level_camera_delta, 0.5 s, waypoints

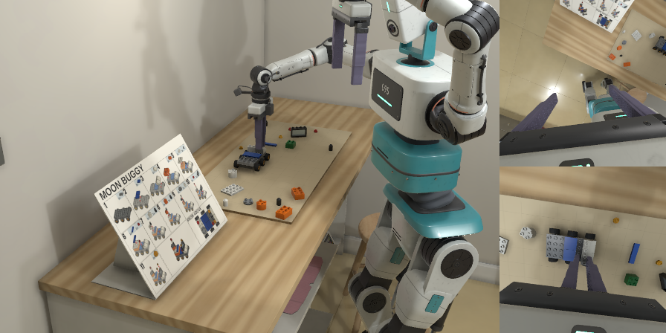R 39 849 2023, 0 100 0, 38 0 92, 18. L 229 393 1387, 0 100 0, -19 0 98, 128. Base. Camera 923, 0 42 91, 100 0 0

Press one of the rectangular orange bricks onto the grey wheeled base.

R534487415500480500540 L500500500 B500500500
